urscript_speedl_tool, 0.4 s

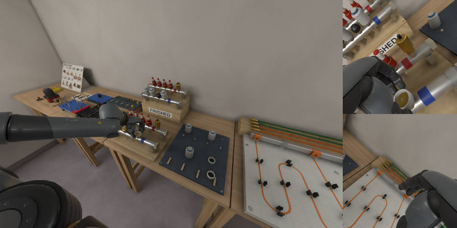R 470 171 101, 0 100 -1, 38 1 93, 96, tips 17 -13 122, 29 106 123, 6 107 125, -18 107 121. L -191 467 467, 0 100 -1, -44 -1 -90, 37, tips 16 -18 123, 26 -72 125, 6 -71 124, -14 -43 56. Base. Head 22 36. Camera 574, 0 58 81, 100 0 0

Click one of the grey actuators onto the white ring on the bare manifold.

speedl(in_tool([0.000, 0.000, 0.000, 0.00, 0.00, 0.00]), a=5) # right
rq_move(0) # right
set_thumb([0.000, 0.000, 0.000]) # right
set_index([0.000, 0.000, 0.000]) # right
set_middle([0.000, 0.000, 0.000]) # right
set_ring([0.000, 0.000, 0.000]) # right
speedl(in_tool([0.007, -0.006, -0.049, 0.00, 0.00, 0.00]), a=5) # left
rq_move(118) # left
set_thumb([0.000, 0.015, 0.000]) # left
set_index([0.003, -0.020, 0.000]) # left
set_middle([0.000, -0.020, 0.000]) # left
set_ring([0.000, 0.003, 0.017]) # left
set_base([0.000, 0.000, 0.000])
set_head([0.00, 0.00])
